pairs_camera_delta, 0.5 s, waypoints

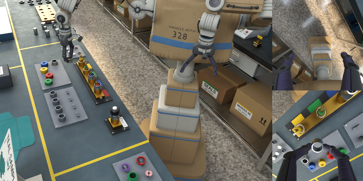R -362 -175 1364, -5 78 62, -20 60 -77, 27, tips 0 -23 146, 0 21 146. L 281 -85 1137, -3 78 63, -99 -12 9, 126, tips 0 75 146, 0 -74 147. Base. Camera 828, 4 -78 -63

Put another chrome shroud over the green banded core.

R: position x=+89 y=+3 z=-31 rotation rx=+0.1 ry=+0.8 rz=-0.4 grip=-15 thumb thumb_x=+0 thumb_y=+11 thumb_z=-3 index index_x=+0 index_y=-15 index_z=-5 | L: position x=+0 y=+0 z=+0 rotation rx=+0.0 ry=-0.1 rz=+0.1 | base forward=+0 left=+0 turn_left=+0.0
